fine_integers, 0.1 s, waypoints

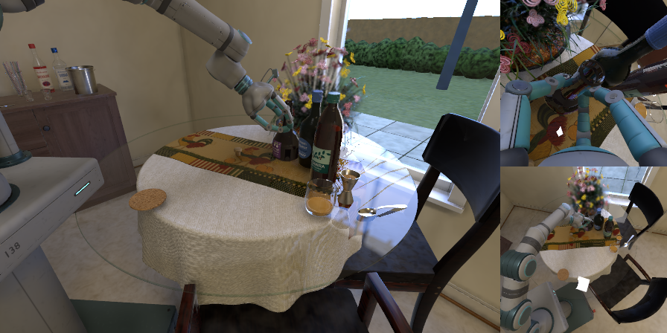R 632 506 126, 73 1 -68, 1 -100 0, 22, tips 0 -47 178, 6 3 179, -7 4 178. Camera 576 -339 430, -7 87 -48, 100 7 -2
63228,50619,12630,-28766,-178,-12476,2168,0,-4737,17822,598,299,17891,-687,384,17806

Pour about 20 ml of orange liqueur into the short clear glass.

62391,51311,14908,-28718,-146,-12507,3831,0,-1402,16463,-3225,-1856,14139,3074,-1714,14224
